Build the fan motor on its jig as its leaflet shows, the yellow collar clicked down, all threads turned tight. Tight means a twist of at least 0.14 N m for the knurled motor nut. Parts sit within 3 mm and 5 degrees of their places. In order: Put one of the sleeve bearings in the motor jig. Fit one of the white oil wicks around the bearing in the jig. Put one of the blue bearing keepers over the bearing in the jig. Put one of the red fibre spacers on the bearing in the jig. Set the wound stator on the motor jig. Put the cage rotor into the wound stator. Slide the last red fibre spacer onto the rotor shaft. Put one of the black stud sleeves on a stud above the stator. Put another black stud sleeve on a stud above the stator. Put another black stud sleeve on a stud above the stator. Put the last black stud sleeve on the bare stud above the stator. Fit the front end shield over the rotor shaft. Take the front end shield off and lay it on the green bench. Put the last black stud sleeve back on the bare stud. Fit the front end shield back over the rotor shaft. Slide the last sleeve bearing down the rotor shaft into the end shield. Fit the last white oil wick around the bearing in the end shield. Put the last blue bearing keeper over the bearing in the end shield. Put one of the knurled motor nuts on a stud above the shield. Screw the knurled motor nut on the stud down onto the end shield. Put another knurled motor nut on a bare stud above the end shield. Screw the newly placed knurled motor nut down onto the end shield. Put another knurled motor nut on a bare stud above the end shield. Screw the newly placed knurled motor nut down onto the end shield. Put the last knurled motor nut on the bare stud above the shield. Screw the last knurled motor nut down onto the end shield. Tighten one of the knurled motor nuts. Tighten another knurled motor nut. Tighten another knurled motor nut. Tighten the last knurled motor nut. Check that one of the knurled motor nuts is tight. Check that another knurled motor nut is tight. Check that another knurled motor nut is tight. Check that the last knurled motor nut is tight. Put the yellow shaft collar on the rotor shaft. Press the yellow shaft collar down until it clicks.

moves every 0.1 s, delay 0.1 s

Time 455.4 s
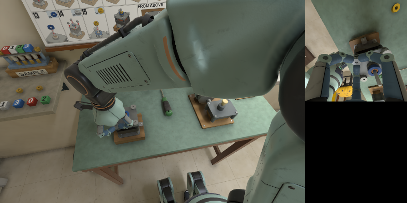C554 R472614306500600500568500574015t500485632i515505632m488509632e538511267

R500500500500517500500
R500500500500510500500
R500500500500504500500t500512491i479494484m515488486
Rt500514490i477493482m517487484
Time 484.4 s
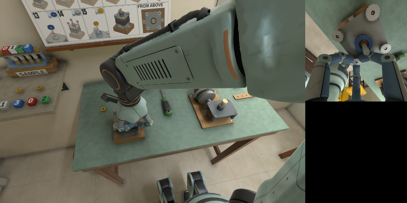C554 R489614310500600500580500559015t500485632i515507632m488509632e548508262

R500500500500515500500
R499500500500514500500
R500500500500513500500i476491481m518485482
R500500500500511500500
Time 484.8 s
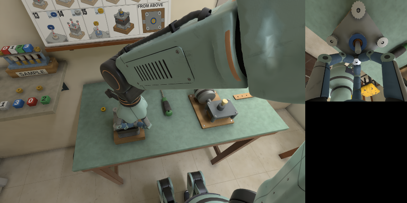C554 R489614310499600500591500541015t500485632i516505632m489510632e548508262

R500500500500510499500i475493481m517484482
R500500500500509499500
R500500500499509500500
R500500500499509500500t500515489i474495482m516482482
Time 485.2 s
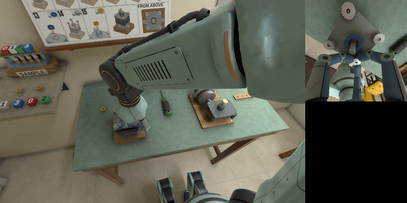C554 R489614310500600500596500529015t500485632i516504632m489511631e548508262

R500500500500508500500
R500500500500508500500
R500500500500508500500i474496481m516481481
R500500500500507500500
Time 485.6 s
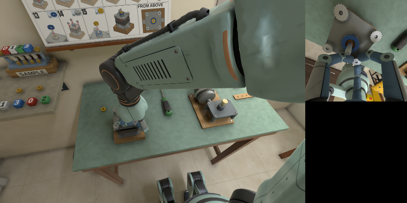C554 R489614310500600500598500518015t500485632i516504632m489511632e548508263

hold
R500500500500502500500i473497481m515480481
hold
hold
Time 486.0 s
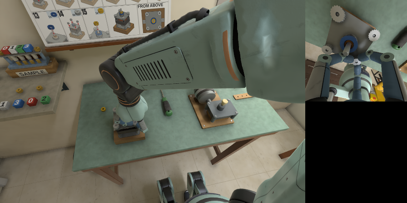C554 R489614310500600500599500515015t500485632i516504632m489510632e548508263

Rt500511492i479496486m514486486
Rt500504497i492499496m505494496
Rt500499500i501500500m499500500
Rt500497500i503502500m497502500
Rt500496500i503502500m497502500
